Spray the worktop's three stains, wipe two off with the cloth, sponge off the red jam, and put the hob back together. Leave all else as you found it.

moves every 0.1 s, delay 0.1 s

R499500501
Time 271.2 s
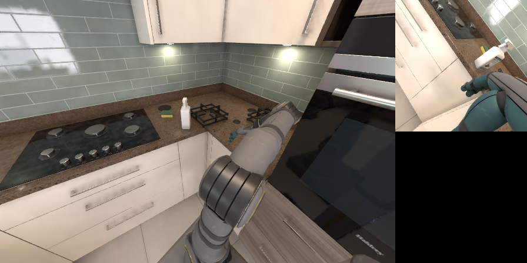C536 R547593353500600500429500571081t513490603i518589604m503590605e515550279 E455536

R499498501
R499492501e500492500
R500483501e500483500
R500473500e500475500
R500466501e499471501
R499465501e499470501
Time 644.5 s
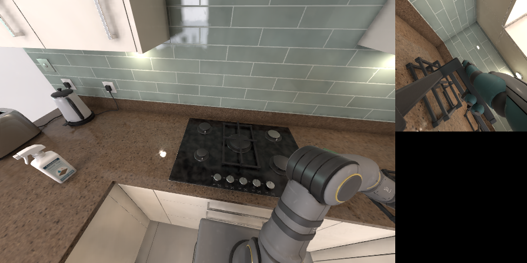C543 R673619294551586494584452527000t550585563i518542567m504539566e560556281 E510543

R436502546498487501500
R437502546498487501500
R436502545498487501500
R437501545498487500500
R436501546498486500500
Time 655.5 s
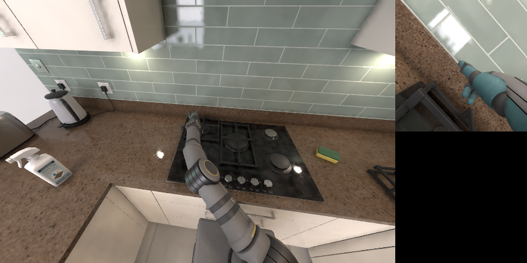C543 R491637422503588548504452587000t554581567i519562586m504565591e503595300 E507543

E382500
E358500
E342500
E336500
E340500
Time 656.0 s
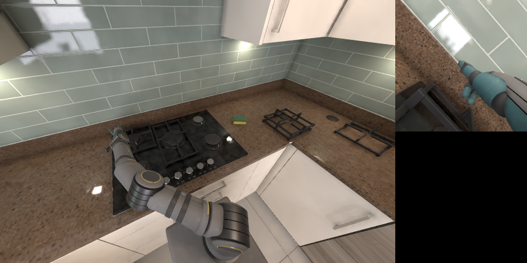C543 R375637375473588540450452572000t554581567i519562586m504565591e459595286 E470543

E355500
E378500
E408500
E443500
hold
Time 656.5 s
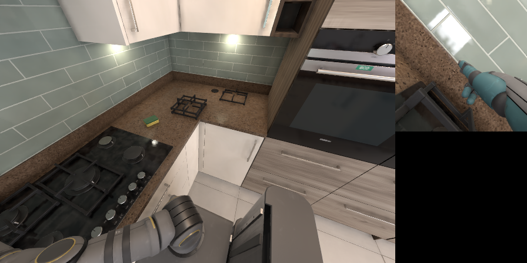C543 R310637263454588514416452525000t554581567i519562586m504565591e431595246 E431543

hold
hold
hold
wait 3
B499496500
B498488500
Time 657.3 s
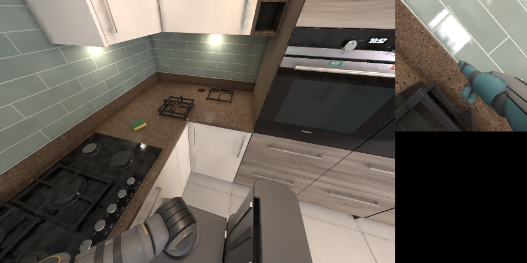C543 R308637250453588511415452519000t554581567i519562586m504565591e430595242 E427543

B496477500
B495467501
B493458501
B491451501
B490444501
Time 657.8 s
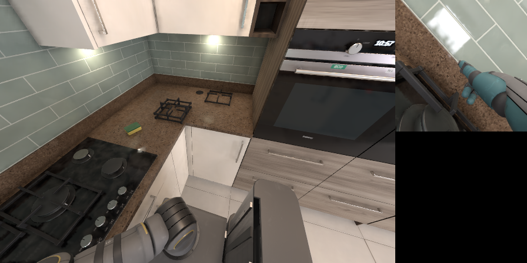C543 R308637251453588511415452519000t554581567i519562586m504565591e429594240 E427543

B489438501
B489433501
B488430501
B488429501
B487429501
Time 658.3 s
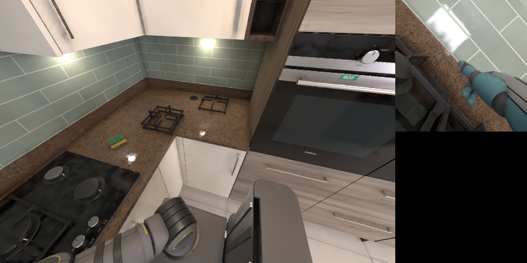C543 R308637250453588511415452519000t554581567i519562586m504565591e428594238 E427543

B488430501
B488433501
B489437501
B490443501
B492449501
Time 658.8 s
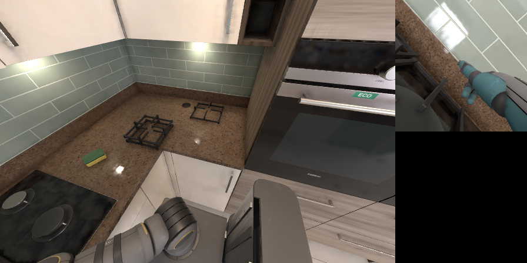C543 R308637250453588511415452519000t554581567i519562586m504565591e430595241 E427543

B493457501
B494465500
B495475500
B497485500
hold
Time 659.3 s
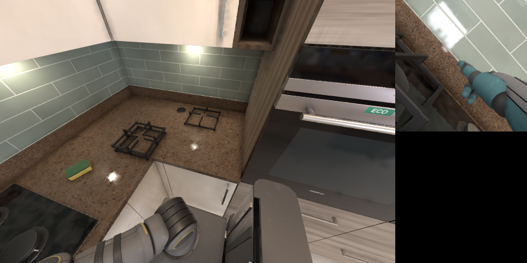C543 R308637250453588511415452519000t554581567i519562586m504565591e430595241 E427543

hold
hold
hold
hold
R500499502
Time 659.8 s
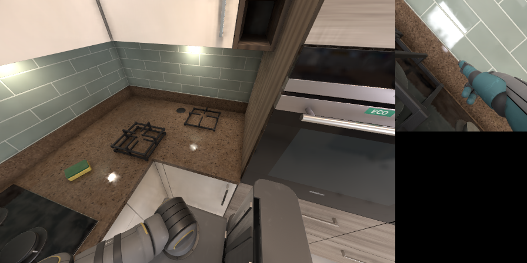C543 R308637250453588511415452519000t554581567i519562586m504565591e430595242 E427543

R500499509500501500500
R500499525500504499500
R500498548500507498500
R501496574500511496500e490488528
R505495600501515495500e489483539
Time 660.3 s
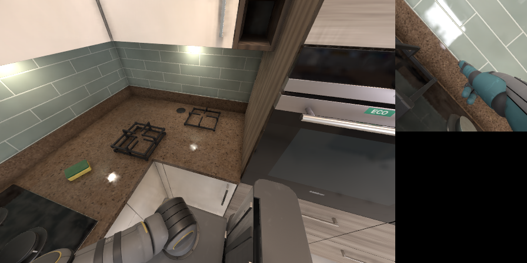C543 R308637258454588513415453523000t554581567i519562586m504565591e429594243 E427543

R513492622501519494500e489478549
R523489640501521493500e492475557
R535485652501523493500e498472564
R549480660502524493500e504469570
R563474662503525493500e513468572
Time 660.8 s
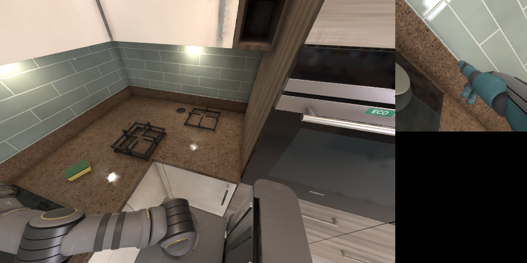C543 R314633307467591524420459543000t554581567i519562586m504565591e426586261 E427543

R576468659504524494500e522467571
R587461651506524494500e531467567
R596455641507522495500e538467561
R601450627509521495500e544469553
R603447613511520495500e547471544
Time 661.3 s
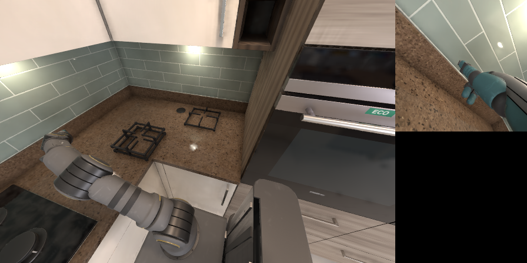C543 R344620366483591538434461564000t554581567i519562586m504565591e434573288 E427543

R602446596512518495500e547474535
R596446580513516496500e545476525
R587449564512514496500e541480517
R575455550511512496500e535484511
R560463537509509496500e528487507
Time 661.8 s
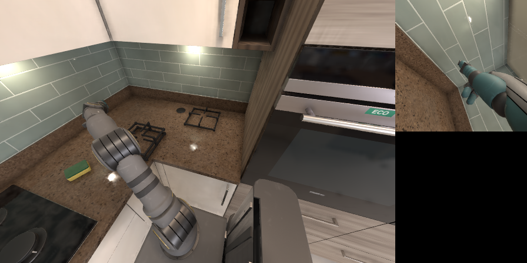C543 R381600400498585553447454571000t554581567i519562586m504565591e451563301 E427543

R544473525507507497500e520491504
R527483514
hold
hold
hold
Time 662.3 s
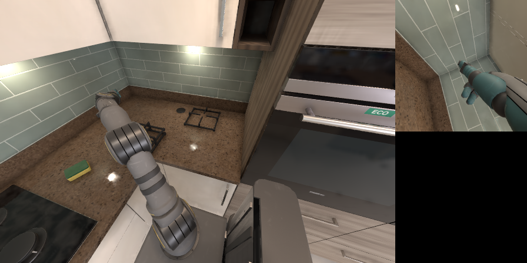C543 R395592409505580559450450571000t554581567i519562586m504565591e458560303 E427543

hold
R514506506500503501500
R528512513499506502500
R544520520498509504500
R555525524498511505500
R561528526497512505500
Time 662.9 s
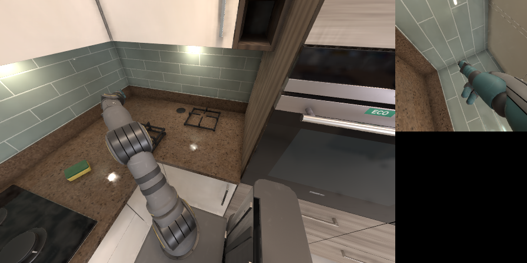C543 R402594412506581559455450574000t554581567i519562586m504565591e459559303 E427543

R563529526497513505500
R564530527497513505500
R564530527498513506500
R565530527498513506500
R565530527498513506500e501511516
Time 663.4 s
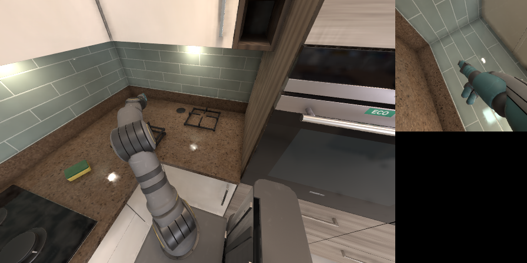C543 R425606422510583554471450582000t554581567i519562586m504565591e461560305 E427543

R565529527498513506500e501513519
R565530527499514506500e500516521
R564529527499514506500e499519523
R564529527499513505500
R564529527499513506500
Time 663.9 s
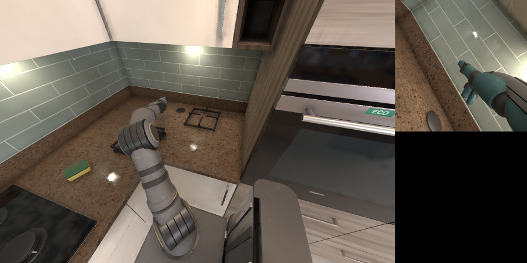C543 R450617432512585551490450586000t554581567i519562586m504565591e461565312 E427543

R564530527499513506500
R564530527500513506500e516527531
R564529527500513506500e525527531
R564529528501513506500e534528531
R563528527501513506500e540530531
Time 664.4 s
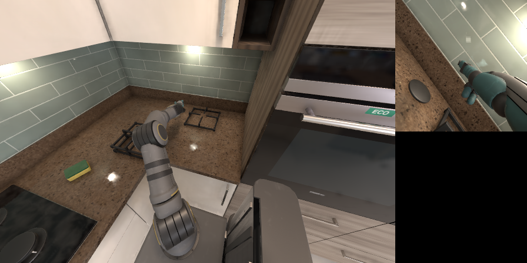C543 R475629442513587547508451587000t554581567i519562586m504565591e464574323 E427543

R557525524501512505500
R548521520501510504500
R532514514
R518507508500503502500
hold
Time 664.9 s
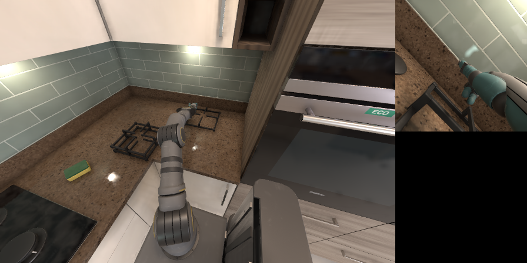C543 R495638451515588546524452584000t554581567i519562586m504565591e478585333 E427543

hold
hold
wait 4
R498499499
R498499498
hold
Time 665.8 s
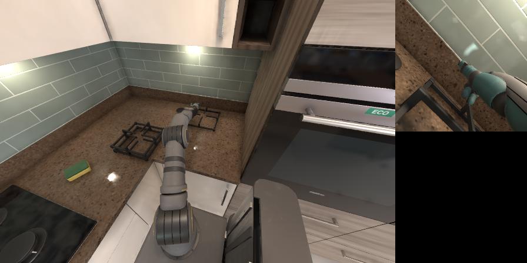C543 R497639452514588546525452584000t554581567i519562586m504565591e480586334 E427543

hold
hold
hold
R498511499
R498522498
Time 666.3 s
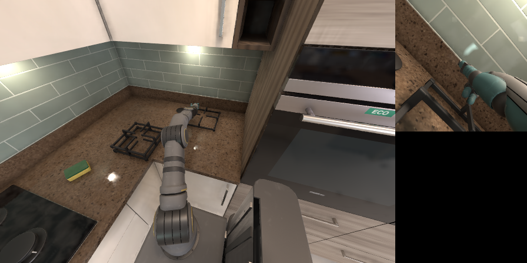C543 R497639452514588546525452584000t554581567i519562586m504565591e480586333 E427543

R498531498
R499532498e460534504
R498527499e462537504
R497521499
R497512500
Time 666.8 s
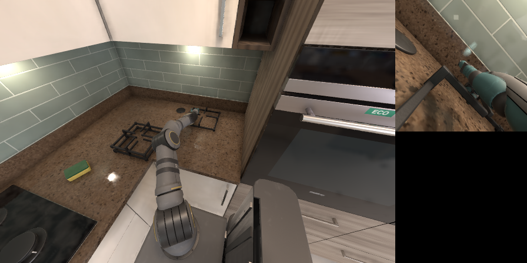C543 R497650451514588545526453584000t554581567i519562586m504565591e470594335 E427543

hold
hold
hold
hold
Rt500499501
hold
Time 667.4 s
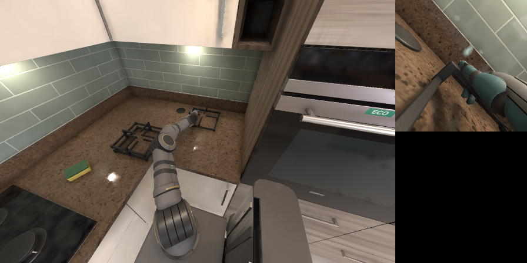C543 R496653451514588546526452584000t553581567i519562586m504565591e465600335 E427543

hold
hold
R500501500
Rt501499500
hold
Rt502498501
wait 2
Rt501499501i500490492m500488491
Ri500484482m500482481
Rt500500501i499487486m500485485
Ri501498498m500498498
Ri501498498m500498497
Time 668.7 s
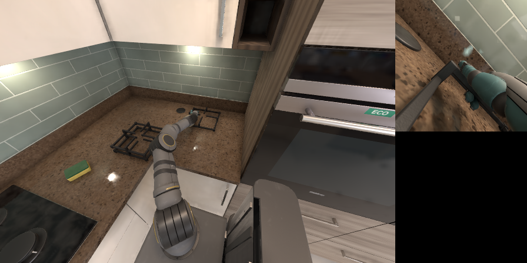C543 R497653451514588546526452584000t554581566i518549572m504549575e465600335 E427543

Ri501498496m500498496
Ri500497495m500497495
Rt500499501i500497494m500497494
Rm500498494
Ri500498495m500498495
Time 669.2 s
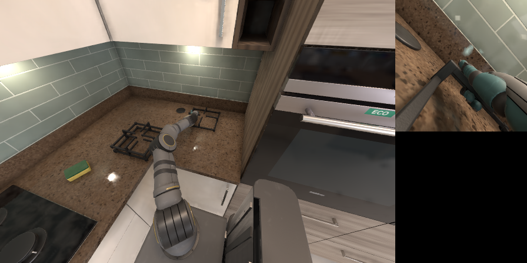C543 R497653451514588545526453584000t554581566i519547570m504546570e465600335 E427543

R502499498499501496500i500498496m500499496e507492500
R503495498497500489500m500499497e522479500
R502487498496500485500e531471499
R502478499496500484500i500499498e530472498
R501468499497500486500
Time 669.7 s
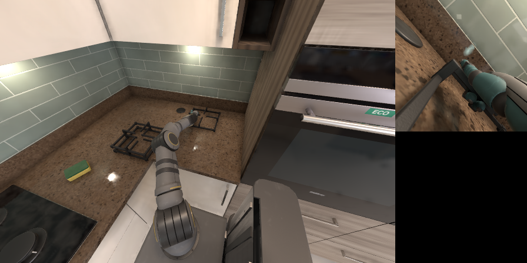C543 R498653451519588544523453585000t553583564i519545567m504544565e470596335 E427543

R500459499m500500498
R498453497i500500498m500500497
R498455497499500496500
R499462497
R499474497
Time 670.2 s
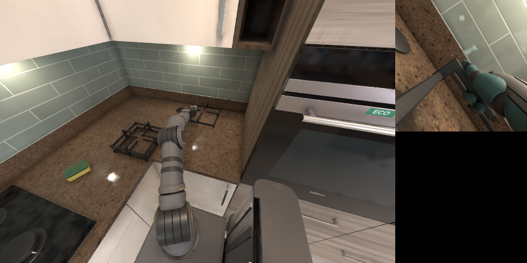C544 R498641451529586542518452586000t551584563i519543567m504541565e477587333 E427543

Ri500500499
hold
hold
hold
hold
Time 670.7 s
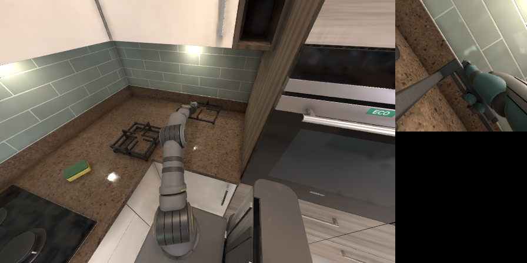C544 R498635451529586541517453586000t551584563i519543567m504541565e479585332 E427543

hold
R499496497499500498500
R498496496
hold
hold
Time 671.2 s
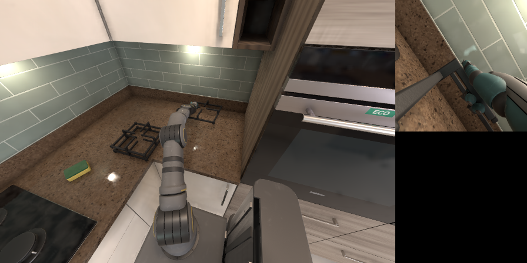C544 R498635451530586541517453586000t551584563i519543567m504541565e479584332 E427543

hold
R499496497499500497500
hold
hold
R499485498
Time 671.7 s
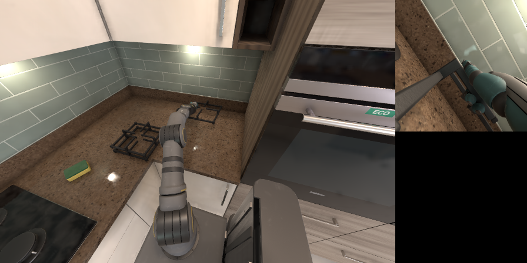C544 R498635450530586541517453587000t551584563i519543567m504540565e478584332 E427543

R499475498
R499467498m500501497
R499467497
R499474497
hold
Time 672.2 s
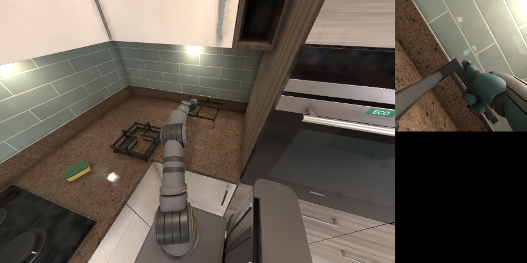C544 R498627450531586541517453587000t550585563i518542567m504540565e481581331 E427543

hold
R498494498
hold
hold
E502500
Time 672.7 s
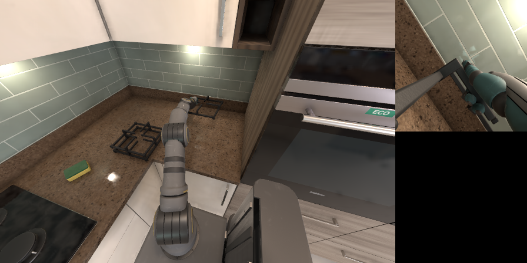C544 R498625450531586541517453587000t550585563i518542567m504540565e481580330 E427543

E513500
E534500
E563500
E594500
E622500
E645500
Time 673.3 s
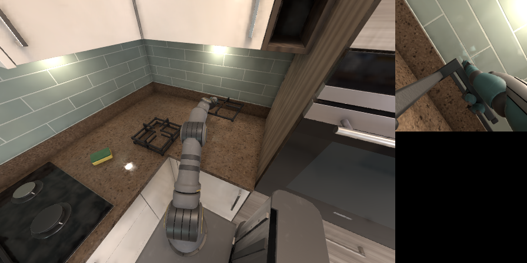C544 R544625446538586534534453581000t550585563i518542567m504540565e503581332 E439543

E661500
E671500
E673500
E668500
E655500
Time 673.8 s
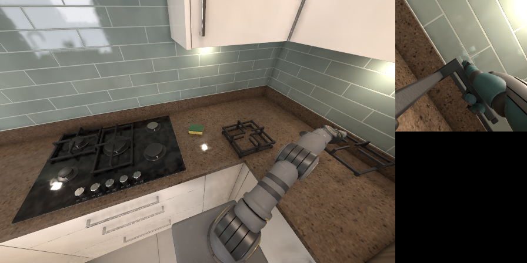C543 R691625346551586495583453531000t550585563i518542567m504540565e579581298 E486543

E635500
E610500
E580500
E548500
hold
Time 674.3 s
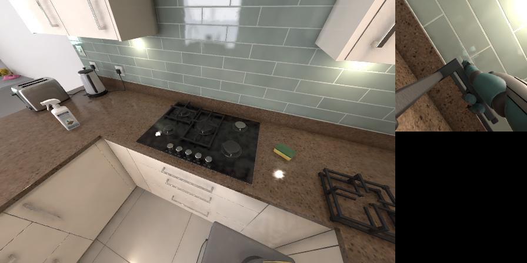C543 R722625192535586463582453468000t550585563i518542567m504540565e607581229 E527543

hold
hold
hold
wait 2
B500501500
B501507500
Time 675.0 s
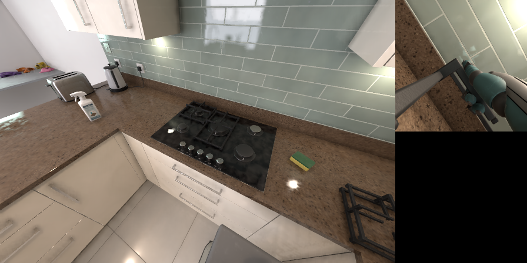C543 R720625180533586461581453464000t550585563i518542567m504540565e607581224 E530543

B504519500
B507534501
B509547501
B510556501
B512561501
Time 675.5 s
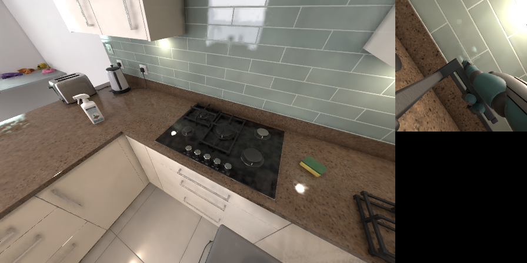C543 R719625180533586461581453464000t550585563i518542567m504540565e608580222 E530543

B512563501
B512561501
B510555501
B509545501
B506533500
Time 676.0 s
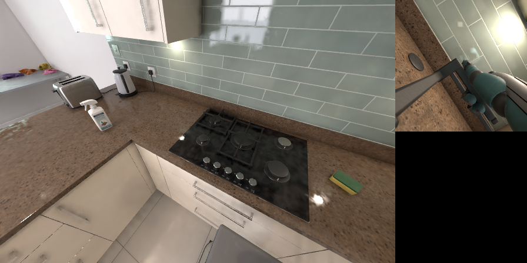C543 R720625180533586461580453464000t550585563i518542567m504540565e607580223 E530543

Rm500501497 B504519500
hold
hold
hold
hold
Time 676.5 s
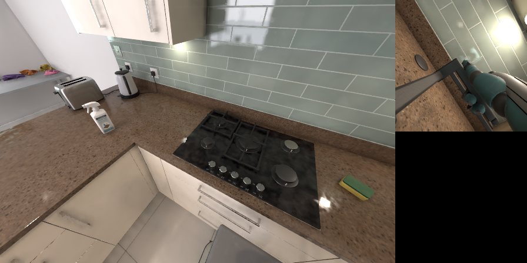C543 R720625180533586461581453464000t550585563i518542567m504540565e606581224 E530543

hold
hold
hold
R492493516498497501500
R484490532498494501500
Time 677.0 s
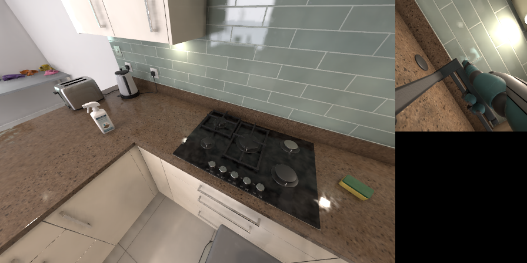C543 R720625180533586461581453464000t550585563i518542567m504540565e607581224 E530543

R476487550498491501500
R469485561499489501500
R465486566499489502500
R462488568499488502500e464464538
R461490569499489502500e461467529
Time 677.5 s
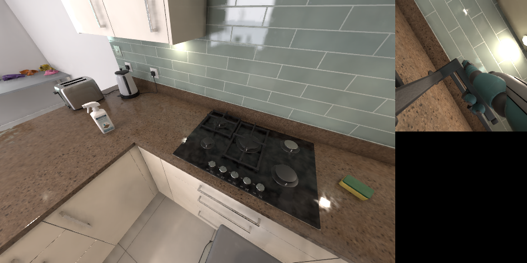C543 R712621199538586465584452475000t550585563i518542567m504540565e599569235 E530543

R460492569499488502500e460469518
R459493568499488502500e460472509
R459494568499488501500e460475504
R458495568499488501500e462478502
R458495568499489501500e464481501
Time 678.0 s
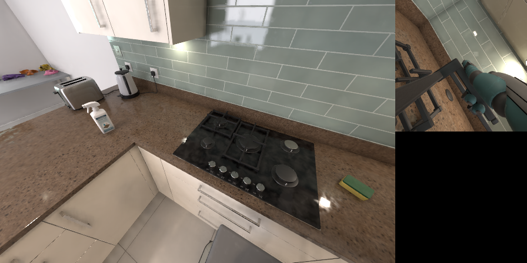C543 R698618225543586472587453488000t550585563i518542567m504540565e585557243 E530543

R458496567498489501500e466484501
R458496566498489501500
R457497566498489501500
R456497565498489501500
R455497565498489501500
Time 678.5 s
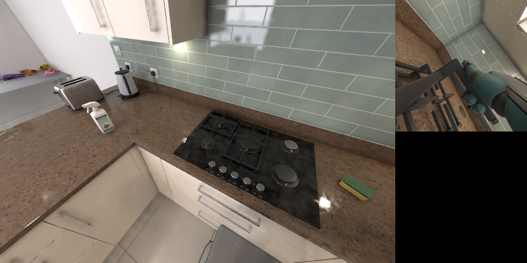C543 R681617253547586480588453502000t550585563i518542567m504539565e569550242 E530543

R455497564498489501500
R454498563498489501500
R453498563498489501500
R452498562498489501500
R451498561498489501500
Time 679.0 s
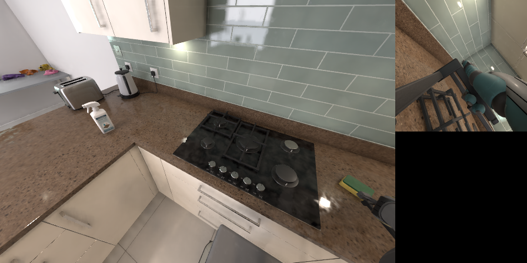C543 R665617275549586486587453514000t550585563i518542567m504539565e562548241 E530543

R450499559498489501500
R449499558498489501500
R448499557498489501500
R447499556498489500500
R446499555498489500500
